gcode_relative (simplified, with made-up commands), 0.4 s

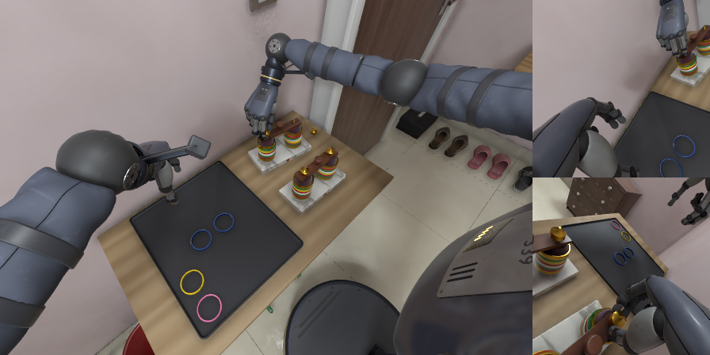R 623 -111 132, 0 0 -100, -31 95 0, 17, tips 15 30 124, 23 63 125, 6 62 125, -10 41 64, -21 40 58. L 540 199 252, 0 0 -100, -90 43 0, 64, tips 15 -7 124, 24 -86 126, 6 -86 126, -10 -40 66, -21 -38 59. Base. Camera 209 222 645, 45 -35 -82, -65 -76 -3

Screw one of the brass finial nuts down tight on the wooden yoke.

T1 G91 G1 X1.2 Y-0.1 Z-1.3 A-0.2 B-0.5 C-31.4 S1.7
T1 M100 (thumb) -0.2 -1.4 0.3
T1 M100 (ring) 0.0 0.0 -1.6
T1 M100 (little) 0.4 0.0 -2.9
T2 G91 G1 X0.0 Y0.0 Z0.0 A0.0 B0.0 C0.0 S64.2
